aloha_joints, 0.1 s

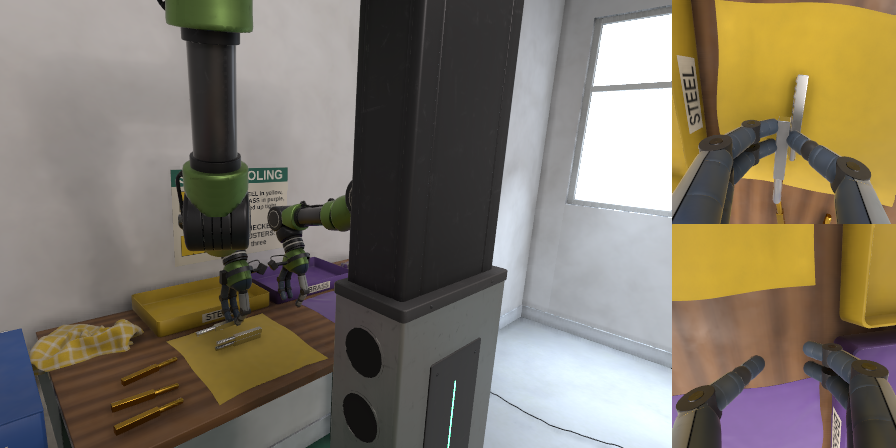R joints -4 11 68 3 -114 4, 464 -190 888, 8 1 -100, 100 0 8, 39, tips 0 -29 145, 12 28 147, -12 28 147. L joints -28 8 76 17 -113 30, 408 22 906, 10 -1 -99, -99 0 -10, 7, tips 0 11 144, 12 -13 146, -12 -13 146. Torso joints 839. Base. Camera -428 457 1344, 73 -66 -21, -66 -75 4
[-0.482, 0.132, 1.320, 0.298, -1.972, 0.526, 0.06, 0.000, 0.011, 0.144, 0.012, -0.013, 0.146, -0.012, -0.013, 0.146, -0.066, 0.185, 1.192, 0.053, -1.989, 0.071, 0.31, 0.000, -0.029, 0.145, 0.012, 0.028, 0.147, -0.012, 0.028, 0.147, 0.839, 0.000, 0.000, 0.000]

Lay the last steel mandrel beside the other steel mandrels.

[-0.550, 0.224, 1.152, 0.360, -1.952, 0.590, 0.00, 0.000, -0.012, 0.131, 0.012, 0.007, 0.137, -0.012, 0.005, 0.138, -0.066, 0.186, 1.192, 0.053, -1.989, 0.070, 0.31, 0.000, -0.029, 0.146, 0.012, 0.028, 0.147, -0.012, 0.028, 0.147, 0.839, 0.000, 0.000, 0.000]
